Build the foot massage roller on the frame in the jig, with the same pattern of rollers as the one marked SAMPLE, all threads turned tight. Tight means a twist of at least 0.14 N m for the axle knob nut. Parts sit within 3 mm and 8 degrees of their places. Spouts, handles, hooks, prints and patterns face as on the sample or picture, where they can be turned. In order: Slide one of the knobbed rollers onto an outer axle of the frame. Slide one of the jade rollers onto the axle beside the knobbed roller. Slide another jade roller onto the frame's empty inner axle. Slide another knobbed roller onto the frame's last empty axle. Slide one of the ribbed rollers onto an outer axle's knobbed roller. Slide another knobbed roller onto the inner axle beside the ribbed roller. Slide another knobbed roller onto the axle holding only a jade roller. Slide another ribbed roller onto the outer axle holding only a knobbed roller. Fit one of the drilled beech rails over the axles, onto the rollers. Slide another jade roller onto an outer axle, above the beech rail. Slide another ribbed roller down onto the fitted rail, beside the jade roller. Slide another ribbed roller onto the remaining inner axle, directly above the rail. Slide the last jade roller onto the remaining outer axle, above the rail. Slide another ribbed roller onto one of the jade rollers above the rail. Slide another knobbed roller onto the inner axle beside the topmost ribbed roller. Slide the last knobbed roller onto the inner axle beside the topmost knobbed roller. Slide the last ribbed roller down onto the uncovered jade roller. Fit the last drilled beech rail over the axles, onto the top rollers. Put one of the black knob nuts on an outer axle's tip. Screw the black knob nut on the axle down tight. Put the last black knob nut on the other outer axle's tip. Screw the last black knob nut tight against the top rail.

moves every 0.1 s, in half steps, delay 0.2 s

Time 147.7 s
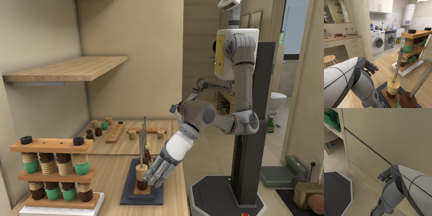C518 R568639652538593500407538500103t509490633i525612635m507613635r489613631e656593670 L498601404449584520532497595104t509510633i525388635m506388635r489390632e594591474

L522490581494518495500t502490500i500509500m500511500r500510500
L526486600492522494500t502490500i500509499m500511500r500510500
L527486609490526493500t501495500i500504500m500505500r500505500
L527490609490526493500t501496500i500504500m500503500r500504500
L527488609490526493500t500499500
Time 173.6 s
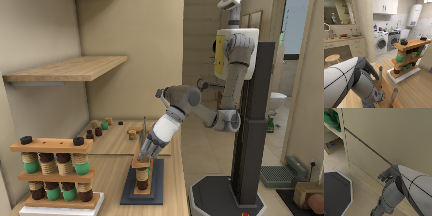C518 R568639652538593500407538500103t509490633i525612635m507613635r489613631e656593670 L488589409448584516524497597021t514476634i517423635m507453580r489456571e576590480

L502510501
L502510501
L501510503
L503510503
L503510503
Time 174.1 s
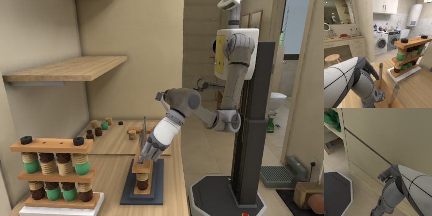C518 R568639652538593500407538500103t509490633i525612635m507613635r489613631e656593670 L488593409448584516524497597021t514476634i517423636m507453580r489456571e577591481

L502510501
L502508501
hold
hold
L524488496t500502500i499498500
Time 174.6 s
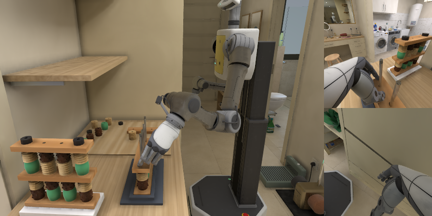C518 R568639652538593500407538500103t509490633i525612635m507613635r489613631e656593670 L488595409448584516524497597021t514475634i517424635m507453580r489456571e577592482

L548476496
L563466520
L559468558500502500500
L541480592500504500500
L522492609500506500500
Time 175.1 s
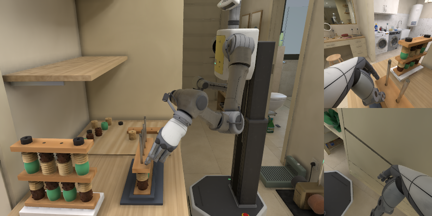C518 R568639652538593500407538500103t509490633i525612635m507613635r489613631e656593670 L498591411448584516524497597023t514477634i516422635m507453580r489456571e584595484

L511498615501508498500
L508500616503508499500
L502500615502506501500
L492500617502506501500
L476504614501508498500e496516557
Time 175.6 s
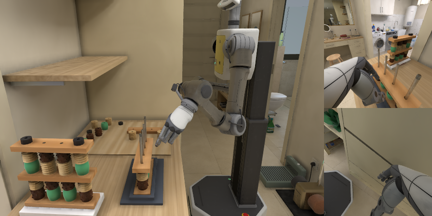C518 R567639652538593500407538500103t509490633i525612635m507613635r489613631e656593670 L503590438448584518528497596024t514477634i516422635m507453580r489456571e589603500

L459506609501508498500e501508531
L442508601502508501500e502502505
L435512593502506501500e492500498
L429512588502506501500e472498509
L425512587502506501500e468494503
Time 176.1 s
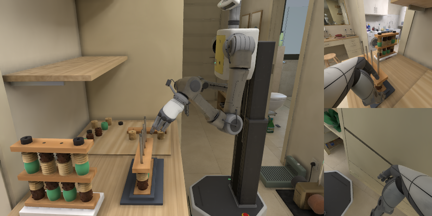C518 R568639652538593500407538500103t509490633i525612635m507613635r489613631e656593670 L493591466450584520533497594024t514477634i516422635m507453580r489456571e588605507

L425510587502506501500e462494507
L428512586500506500500e457494518
L427510587500506500500e455490508
L427510587502506501500e453488507
L428512586502506501500e450490517
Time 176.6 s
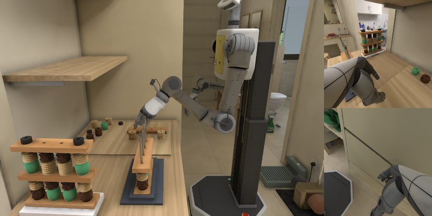C518 R568639652538593500407538500103t509490633i525612635m507613635r489613631e656593670 L474595488451584523537497593024t514477634i516422635m507453580r489456571e578603510

L428512586502506501500e448486507
L428510586499506502500e446482508
L427510583499506502500e443480518
L428510584502506501500e441476513
L428510584502506501500e438474515
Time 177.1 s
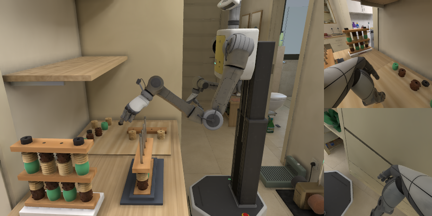C518 R568639652538593500407538500103t509490633i525612635m507613635r489613631e656593670 L454598510452584525542497591024t514477634i516422635m507453580r489456571e564599513

L428510584500506500500e438472524
L428512586500506500500e436466519
L429514582501506503500e437462517
L433520575501506503500e439460509
L452530553e457472507
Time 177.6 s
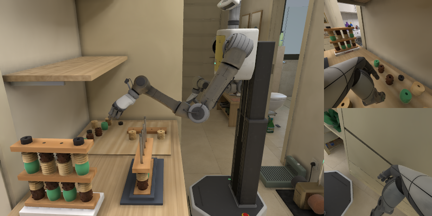C518 R568639653538593500407538500103t509490633i525612635m507613635r489613631e656593670 L435602532454584527546497589024t514477634i516422635m507453580r489456571e548591518

L473534525e480486506
L491524509
hold
hold
hold
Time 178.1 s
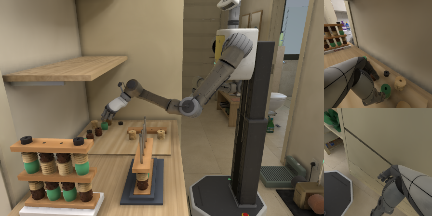C518 R568639653538593500407538500103t509490633i525612635m507613635r489613631e657593670 L426609542453584528548497588024t514477634i516422635m507453580r489456571e542588520

hold
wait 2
L502498496
L503500495
L502500496
hold
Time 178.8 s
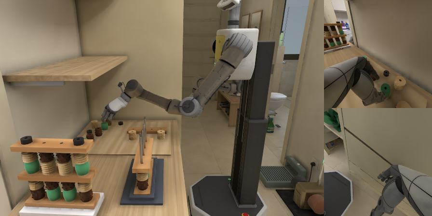C518 R568639653538593500407538500103t509490633i525612635m507613635r489613631e657593670 L426609542453584529548497588024t514477634i516422635m507453580r489456571e542588519

hold
L496510505t500501500i500499500
L488522508t499504500i500496500
L484530510
L484530510e486488502
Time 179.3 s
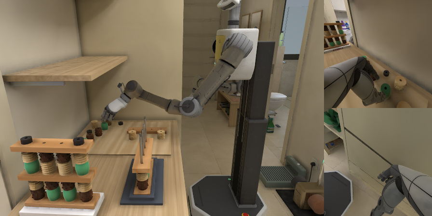C518 R568639653538593500407538500103t509490633i525612635m507613635r489613631e657593670 L424611542454584529548497588026t514479634i516420636m507453580r489456571e542587520

L487528509e483486494
L489524506e483488494
L494514504e489492499
hold
hold
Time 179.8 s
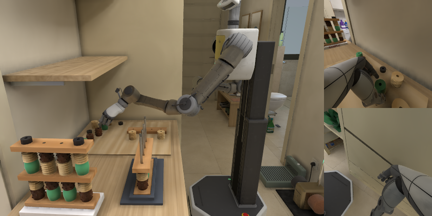C518 R568639652538593500407538500103t509490633i525612635m507613635r489613631e657593670 L421618545453584528548497588029t513481634i516418636m507453580r489456571e539585520

hold
Lt500497500i500502500
Lt501494500i500506500
Lt501491500i500509500
Lt502490500i500510500
Lt500502500
